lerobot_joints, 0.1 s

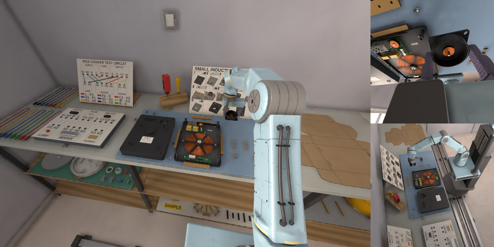R joints -7 39 2 72 -25 82 -15, 654 81 133, -1 0 -100, 1 -100 0, 62. Torso joints 404. Base. Camera 23 198 599, 74 12 -67, 16 -99 0
{"j1.pos": -6.6, "j2.pos": 38.9, "j3.pos": 2.0, "j4.pos": 72.4, "j5.pos": -24.6, "j6.pos": 81.8, "j7.pos": -15.2, "grip.pos": 86, "t1.pos": 404.0, "forward.pos": 0.0, "left.pos": 0.0, "turn_left.pos": 0.0}

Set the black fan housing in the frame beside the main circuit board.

{"j1.pos": -12.4, "j2.pos": 38.1, "j3.pos": 2.3, "j4.pos": 74.5, "j5.pos": -24.2, "j6.pos": 80.3, "j7.pos": -8.6, "grip.pos": 72, "t1.pos": 404.0, "forward.pos": 0.0, "left.pos": 0.0, "turn_left.pos": 0.0}
